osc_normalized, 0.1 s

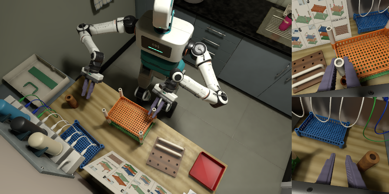R 575 -261 187, 70 -4 -71, -4 -100 1, 28. L 506 170 241, 69 -14 -71, -21 -98 -1, 19. Base. Camera 862 312 1163, -42 -22 -88, -48 88 1

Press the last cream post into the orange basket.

[0.000, 0.000, 0.000, 0.000, 0.000, 0.000, 0.56, 0.000, 0.000, 0.000, 0.000, 0.000, 0.000, 1.00, 0.000, 0.000, 0.000]
